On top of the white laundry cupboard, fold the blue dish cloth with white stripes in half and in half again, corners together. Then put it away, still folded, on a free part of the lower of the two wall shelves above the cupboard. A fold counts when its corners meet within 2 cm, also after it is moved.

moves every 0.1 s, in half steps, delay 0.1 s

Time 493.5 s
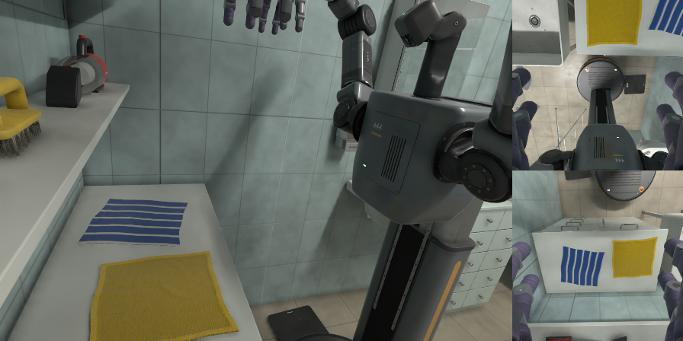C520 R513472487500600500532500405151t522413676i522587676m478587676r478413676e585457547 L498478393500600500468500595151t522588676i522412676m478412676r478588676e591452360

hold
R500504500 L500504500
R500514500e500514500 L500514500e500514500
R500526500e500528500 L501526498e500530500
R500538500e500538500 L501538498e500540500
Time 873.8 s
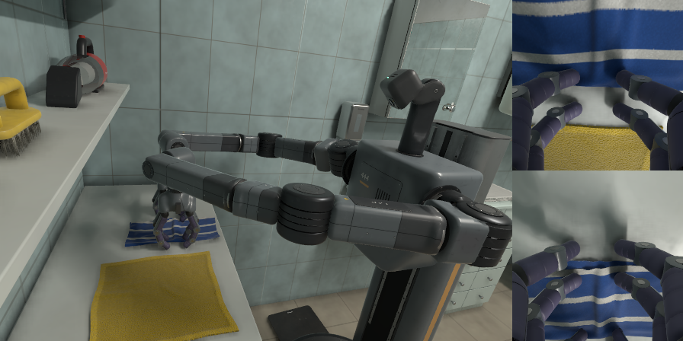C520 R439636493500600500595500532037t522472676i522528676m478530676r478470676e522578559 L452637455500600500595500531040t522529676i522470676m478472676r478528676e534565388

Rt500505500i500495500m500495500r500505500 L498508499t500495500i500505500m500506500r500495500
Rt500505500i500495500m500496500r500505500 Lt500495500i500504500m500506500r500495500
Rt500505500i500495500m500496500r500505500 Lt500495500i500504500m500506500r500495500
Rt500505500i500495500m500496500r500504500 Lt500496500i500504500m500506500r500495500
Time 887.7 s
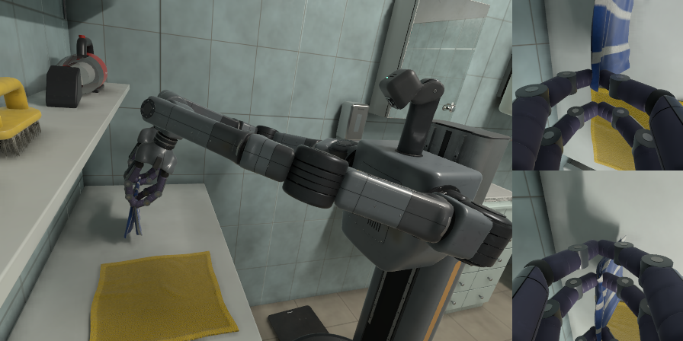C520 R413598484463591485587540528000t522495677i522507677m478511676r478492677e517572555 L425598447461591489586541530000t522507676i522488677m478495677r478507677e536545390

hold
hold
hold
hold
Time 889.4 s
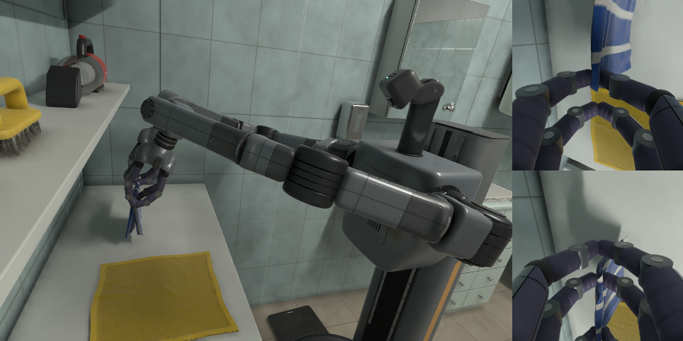C520 R413598484463591485587540528000t522495677i522507677m478511676r478492677e517572555 L425598447461591489586541530000t522507676i522488677m478495677r478507677e536545390

R539546509492500522500 L540542508495500522500
R551538516493500518500 L551536514496500517500
R556538517494500516500 L554538516496500515500
R556540517496500515500 L554540516496500515500
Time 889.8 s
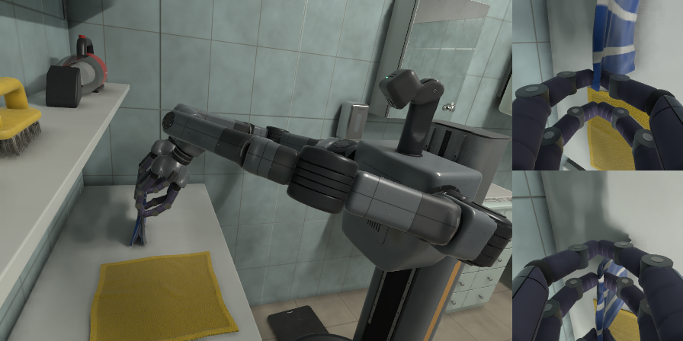C520 R418606485450585481581553525000t522495677i522507677m478511676r478492677e531573567 L431606448449585486580553529000t522507676i522488677m478495677r478507677e537542379

R554542519494500513500 L554538516494498513500
R554540519494500513500 L553538518494498513500
R554540519496500515500 L554538519494500513500
R554540519496500515500 L553538518494500513500
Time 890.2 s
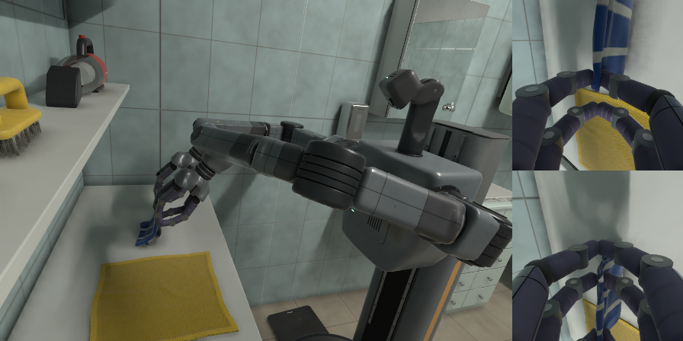C520 R431615489440577478573564522000t522495677i522507677m478511676r478492677e547567578 L444615452439577482572564527000t522507676i522488677m478495677r478507677e538539376

R552536519494500513500 L550536518495498512500
R549534520495500512500 L547534521495498512500
R546534520497500510500e557474513 L546532520495500512500
R545534521497500510500 L546532520497500510500
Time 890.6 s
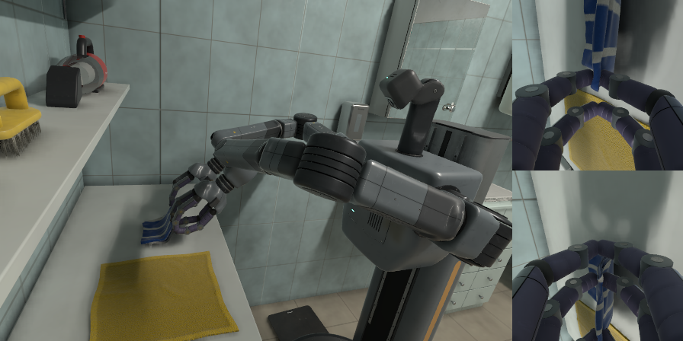C520 R441622493432570476567572520000t522495677i522507677m478511676r478492677e562558583 L453622455432570479566571525000t522507676i522488677m478495677r478507677e539537380

R545530521495500509500 L545532521497500510500
R546528523496500507500r500538476 L545530521498498509500
R542524522498500506500 L542524522498498506500
R536518519 L537516521
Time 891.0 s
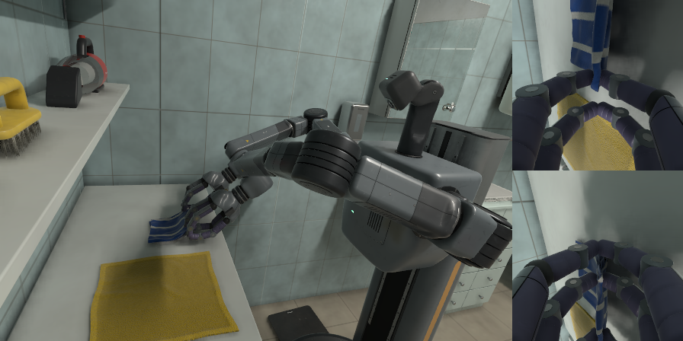C520 R451629498427563474561577518000t522495677i522507677m478511676r478492677e573552584 L463629460426564477560577523000t522507676i522488677m478495677r478507677e539537386

R533514520 L535512521
R532512518 L532510518
R521506509 L519506511
L507502504
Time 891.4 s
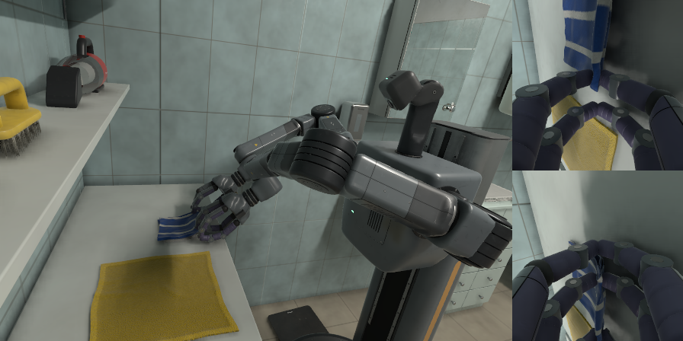C520 R459633503426562473559579517000t522495677i522507677m478511676r478492677e581548584 L472633465425562476558578522000t522507676i522488677m478495677r478507677e538538391

hold
hold
hold
hold
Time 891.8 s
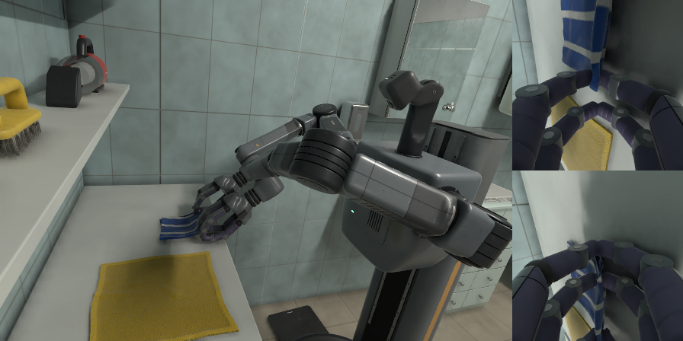C520 R460634503426562473560579517000t522495677i522507677m478511676r478492677e581547584 L473633466425562476558578522000t522507676i522488677m478495677r478507677e538538391

hold
hold
hold
hold
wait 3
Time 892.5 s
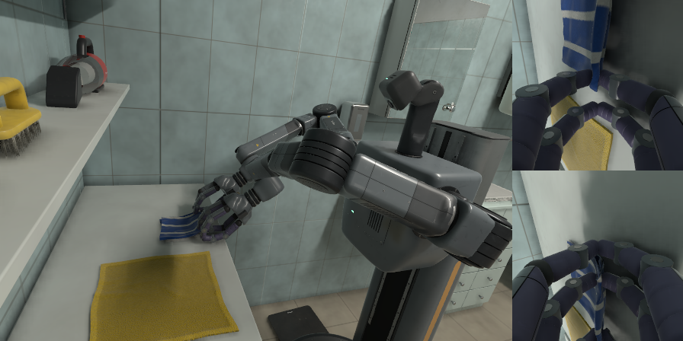C520 R460633503426562473560579517000t522495677i522507677m478511676r478492677e581547584 L473633466425562476558578522000t522507676i522488677m478495677r478507677e538538391

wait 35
Li500508496
Li500507496
hold
hold
Li500514495
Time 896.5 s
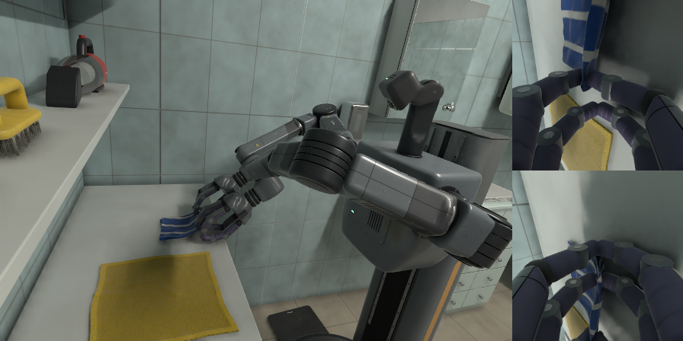C520 R460633503426562473560579517000t522495677i522507677m478511676r478492677e581547584 L473633466425562476558578522000t522496671i522479678m478495677r478507677e538538391

Li500514495
Li500514496
Li500514496
hold
Li500514496
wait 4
L501498498
hold
L501498498
hold
hold
hold
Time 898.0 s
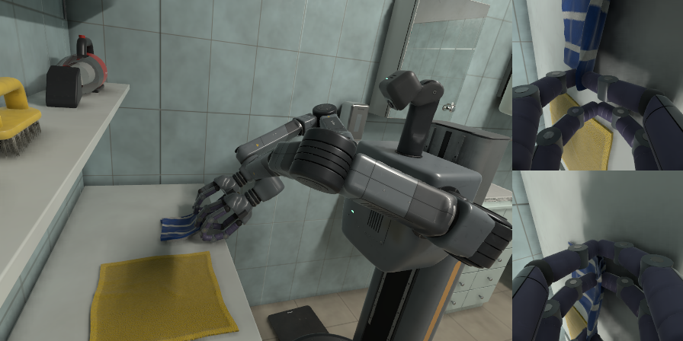C520 R460633503426562473560579517000t522495677i522507677m478511676r478492677e581547584 L473633466425562476558578522000t522491668i522475679m478495677r478507677e538538391

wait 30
Lt500514506i500513497
Li500514496
Li500514496
Li500514495
Li500512495
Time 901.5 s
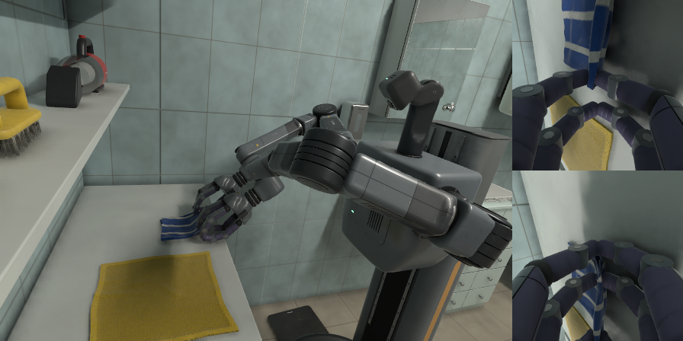C520 R460633503426562473560578517000t522495677i522507677m478511676r478492677e581547584 L473633466425562476558578522001t522505674i522485677m478495677r478507677e538538391

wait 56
Lt500502501i500500501m500529483r500471484
Lt500493497i500513495m500516492r500484493
Lt500484492i500526487m500529484r500472484
Lt500477487i500535479m500539475r500462476
hold
hold
Li500534480m500538475
hold
hold
hold
hold
hold
hold
hold
hold
hold
hold
hold
R494478498505500491500 L495482496506502489500
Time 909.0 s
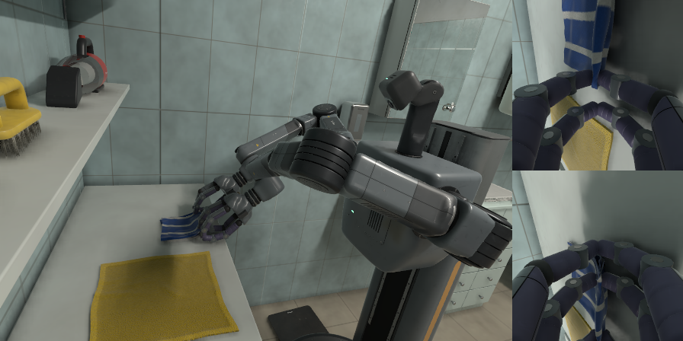C520 R460633503426562473560579517000t522495677i522507677m478511676r478492677e581547584 L473633466425562476558578522000t522507675i522488676m478495677r478507677e538538391

R488456495511500481500 L489466494511502481500
R486448491512498476500 L486458489513502477500
R488450490510498475500 L488460490516502477500
R486450491510500475500 L485460493516504477500
